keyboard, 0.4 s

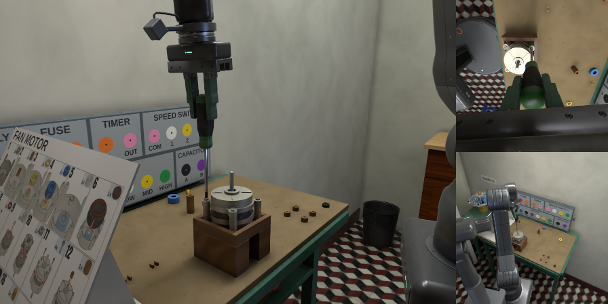R -46 70 587, 6 100 7, -81 0 58, 29. Base. Camera 381, 0 24 97, 100 1 0

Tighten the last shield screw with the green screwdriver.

> a2 r8 w1 e21 x10
